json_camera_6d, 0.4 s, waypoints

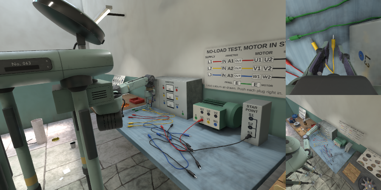R 64 95 1339, 4 95 32, 91 -17 37, 26. Base. Camera 437, -8 -97 -23
{"arm": {"position": [0.064, 0.095, 1.339], "rotation": [-0.406, -0.277, 0.871, 0.913, -0.165, 0.373], "gripper": 0.026}, "base": [0.000, 0.000, 0.000]}

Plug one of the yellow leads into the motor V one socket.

{"arm": {"position": [0.067, 0.112, 1.342], "rotation": [-0.406, -0.276, 0.871, 0.913, -0.163, 0.374], "gripper": 0.026}, "base": [0.000, 0.000, 0.000]}
